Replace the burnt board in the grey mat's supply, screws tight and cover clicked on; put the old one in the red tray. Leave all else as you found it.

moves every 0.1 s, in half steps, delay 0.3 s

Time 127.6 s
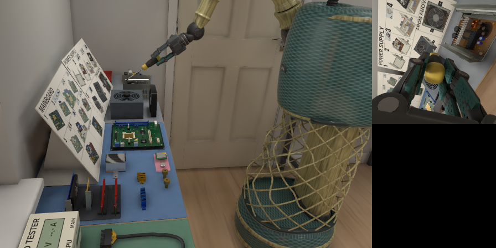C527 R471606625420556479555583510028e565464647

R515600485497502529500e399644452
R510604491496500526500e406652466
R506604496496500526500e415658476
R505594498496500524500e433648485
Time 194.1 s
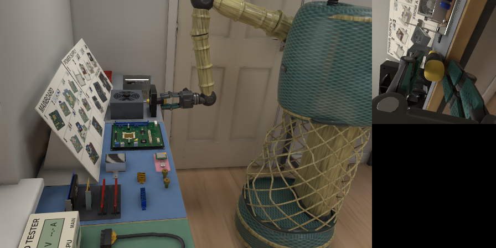C527 R481655615402507480507600501046e520532634

hold
hold
R499474497501500492500
R499442497502500484500e532406507
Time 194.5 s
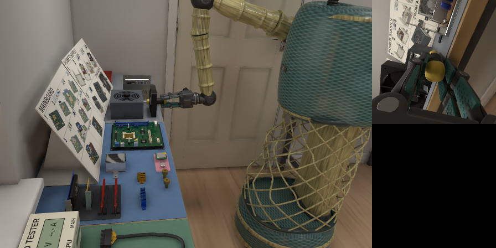C527 R481655615402507480507600501028e520532634

R497414497504502480500e550370510
R495400496505502478500e567354516
R492398499504500476500e580348526
R490400503504500474500e589354532
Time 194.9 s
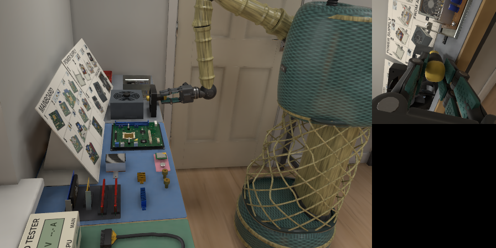C527 R481647615403515480515599503028e523522635

R492402510505498472500e597362542
R493408517504496469500e606372552
R491412527502494464500e612384563
R493416534503494460500e611398571
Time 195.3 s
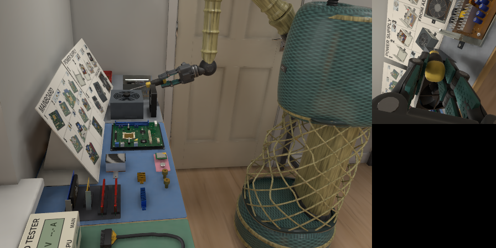C527 R479625615408534481533594506028e540490640

R490418535504496458500e606416567
R487424531505498457500e594436545
R483430530506498455500e577452523
R478436528508500454500
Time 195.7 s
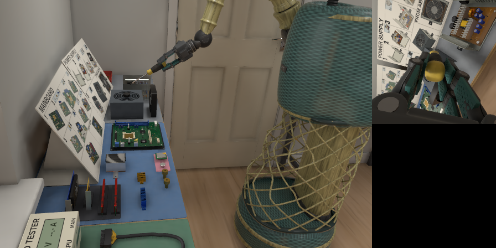C527 R478606621421558479557581511028e563465654

R470446527509500452500
R466454525510500450500
R461462521514502450500
R456474512519504447500
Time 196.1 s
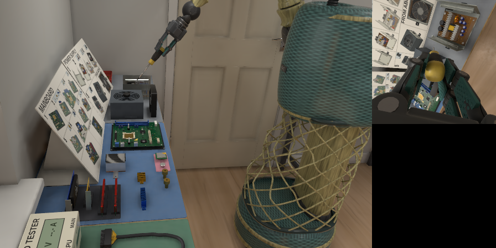C527 R473590628450585483584552516028e581453660

R454484503524500447500
R462498502520470461500
R474512506512434475500
R487516510505410487500
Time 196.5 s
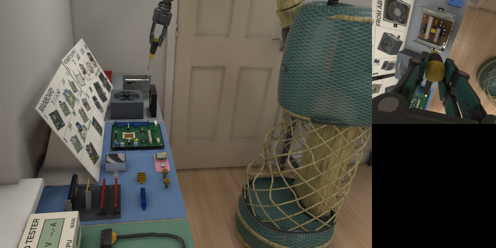C527 R466583632483598493597518518028e576457653

R495518502502398496500
R500518496500394500500
R502516496499394502500
R500516500497394501500e479530582
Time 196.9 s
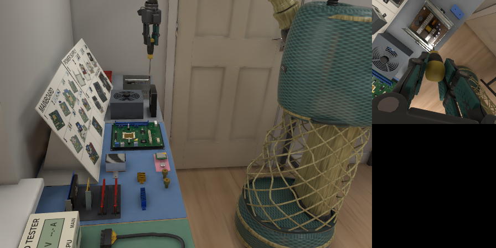C527 R462585634501600500575500566028e563466656

R500516500498394499500e477536582
R500516500498394499500e478538575
R501516498498394499500e478540569
R501514498500394500500e480542565
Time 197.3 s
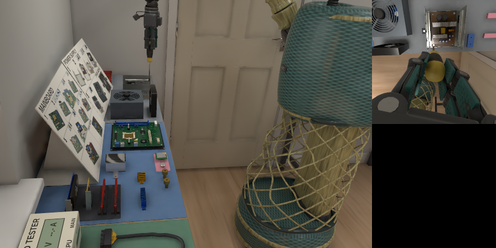C527 R461588633500600500504500600028e558471672

R503516499500394500500e481544563
R501516498498394499500e480546559
R501516498498392499500e482546553
R501514498497394501500e484546550
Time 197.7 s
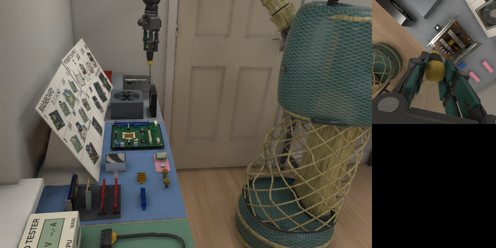C527 R461592633500600500430500572028e554479687

R501514498498394499500e483546547
R500514500500394500500e483548543
R500516500500396500500
R503514499498408499500
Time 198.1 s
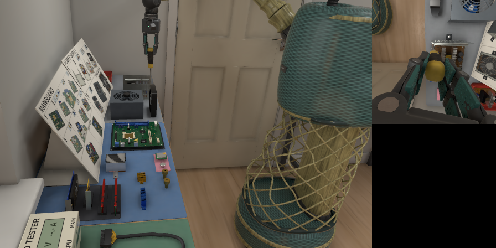C527 R461595633500600500400500498028e550489699

R501508498498426499500
R501504498499458502500
R501502498500484500500
hold
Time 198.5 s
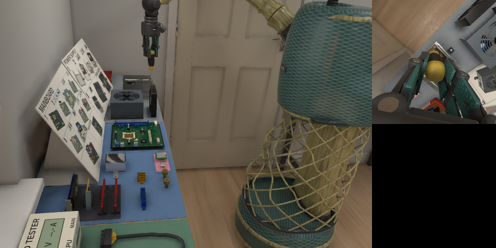C527 R461598633500600500427500432028e546499707

hold
R496512500
R491524501e489516500
R493526501e489516500
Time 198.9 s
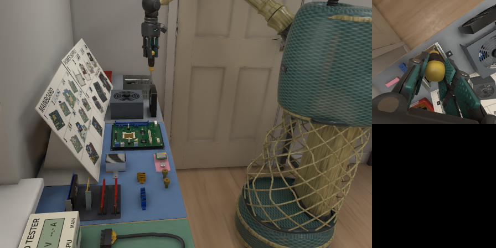C527 R461599633500600500436500423028e546501709

R497522501e494510500
R501510498e496506500
hold
hold
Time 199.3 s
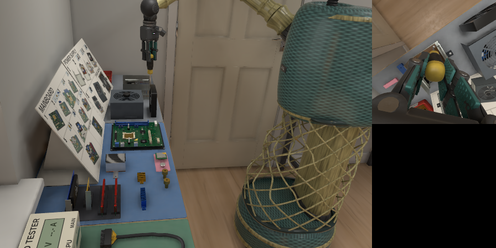C527 R460604633501600500436500423028e544503708

R500500500
hold
hold
hold
R501500498
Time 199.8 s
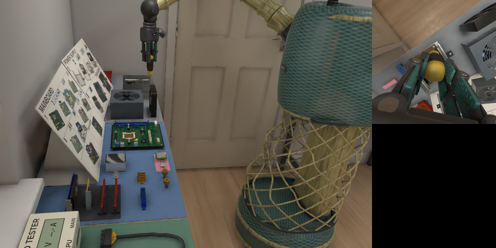C527 R460605633500600500436500423028e543504708

R501504498
R500506500
R502506501
R502506501
R501506498
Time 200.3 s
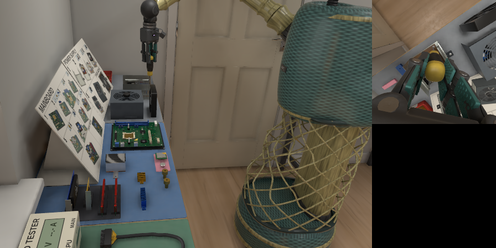C527 R460605633500600500436500423028e543504708

R501506498
R500498500500500500500
R502498501
hold
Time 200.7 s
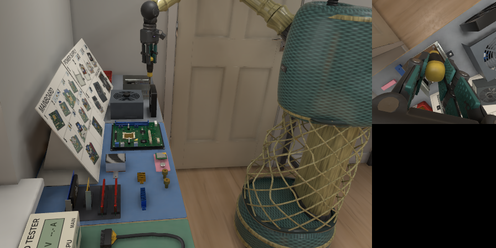C527 R460607633500600500436500423028e543505708

hold
hold
hold
R501504498
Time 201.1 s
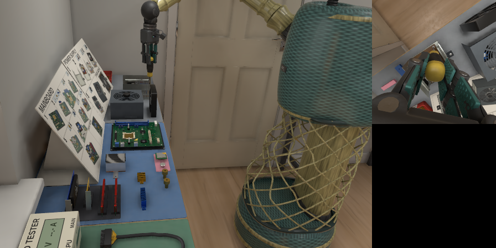C527 R460607633500600500436499423028e543505708

R500508500501508498500
R502508501503546499500
R501508503503586499500
R501506503503606499500e507466468
R501506503503610499500
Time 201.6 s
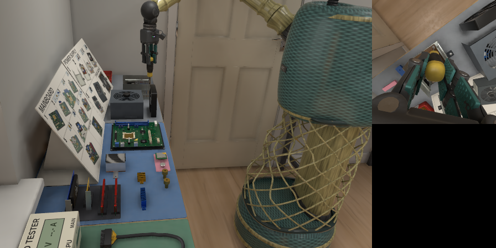C527 R460607633500600500431500428028e543505708

R503506503503612499500
R504506502503614499500e510456448
R504506500504614500500
R504506500504614500500e510458439
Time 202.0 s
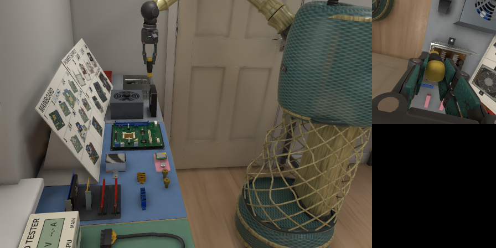C527 R460607634500600499400500498028e544497702

R504506500503614499500
R504506500503614499500
R503506499503614499500
R503506497503614499500e510468418
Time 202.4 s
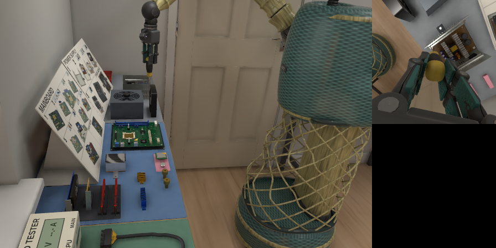C527 R461607634500600499433500574028e547488690

R503504497503614499500
R502504496503614499500
R500504496503614499500e509480411
R500504496504614500500
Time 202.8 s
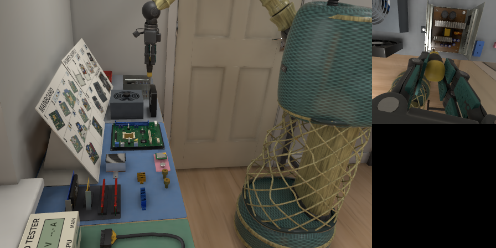C527 R461607634500600499513501599029e550480675

R499504497504612500500
R497504497502614501500e509496409
R497504497502614501500
R496504498502614501500
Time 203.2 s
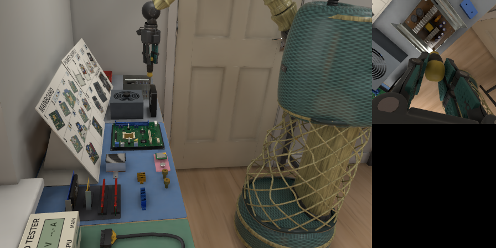C527 R461607633500600499583500555028e552475656

R496502498504612502500e509508411
R496502498504608502500
R497502501503570503500
R500502500503526503500
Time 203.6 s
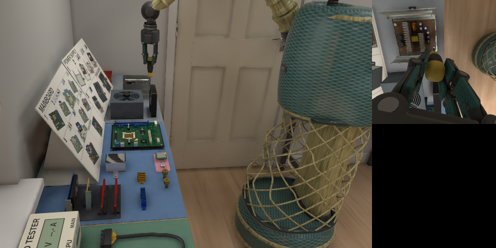C527 R461608633501600499596498473028e554475637

hold
hold
R497492501
R497482501501492503500
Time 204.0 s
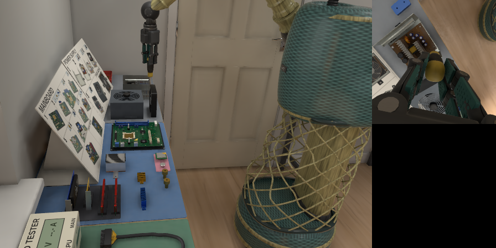C527 R461608632501600499577499436028e555477626

R500484500501452503500
R505492498500410500500
R504498502500392500500
R503498503498388499500e492492594
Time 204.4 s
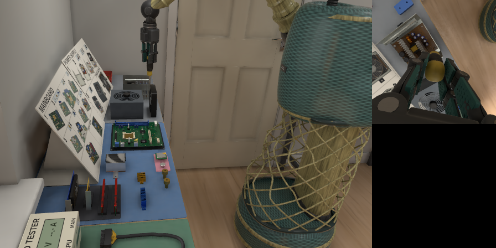C527 R460606633500600500581500442028e556476626

R504498502498388499500
R502498501498388499500
R502498501498388499500e489508591
R502498501498388499500
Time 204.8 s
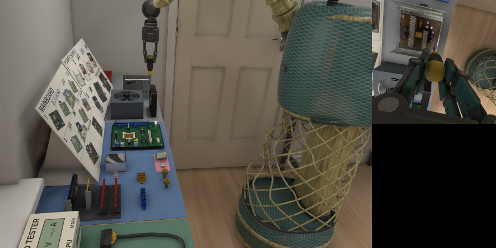C527 R461605633500600500598500519028e555473642

R502498501498388499500e489518591
R502498501500388500500
R499498502500390500500e488528582
R500498500498388499500
